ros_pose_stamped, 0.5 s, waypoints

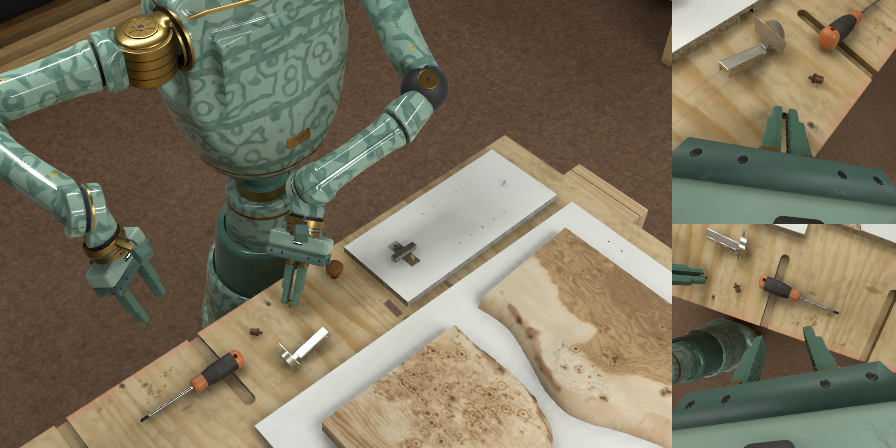R 337 -465 1069, 33 19 -93, 52 -86 1, 50. L 393 -221 929, 37 -56 -74, -84 -54 -1, 8. Base. Camera 1263 -821 2274, -52 43 -74, 64 76 -1
right_pose: {position: {x: 0.3373, y: -0.4654, z: 1.0685}, orientation: {x: -0.946, y: -0.264, z: -0.185, w: 0.046}}
right_gripper: {position: 0.0498}
left_pose: {position: {x: 0.3933, y: -0.2207, z: 0.9287}, orientation: {x: 0.817, y: -0.451, z: 0.318, w: 0.170}}
left_gripper: {position: 0.0078}
base: {forward: 0.0000, left: 0.0000, turn_left: 0.000}

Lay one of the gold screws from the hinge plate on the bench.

right_pose: {position: {x: 0.3382, y: -0.4655, z: 1.0679}, orientation: {x: -0.945, y: -0.265, z: -0.186, w: 0.047}}
left_pose: {position: {x: 0.3938, y: -0.2198, z: 0.9190}, orientation: {x: 0.815, y: -0.454, z: 0.318, w: 0.172}}
left_gripper: {position: 0.0004}
base: {forward: 0.0001, left: -0.0002, turn_left: 0.000}
